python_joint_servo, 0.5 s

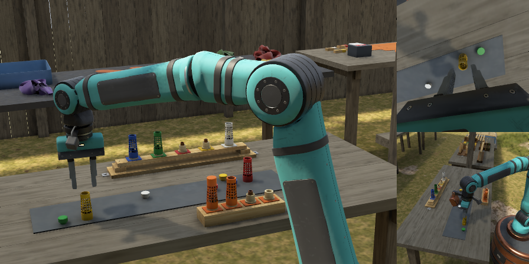R joints -43 9 93 0 78 43, 567 471 102, 0 0 -100, 0 100 0, 37. Camera -786 497 634, 93 -22 -30, -24 -97 -3
arm.servo_j([-0.750, 0.164, 1.616, -0.003, 1.357, 0.755])
arm.gripper.move(0.037)

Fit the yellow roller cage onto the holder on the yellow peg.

arm.servo_j([-0.751, 0.169, 1.648, 0.002, 1.320, 0.756])
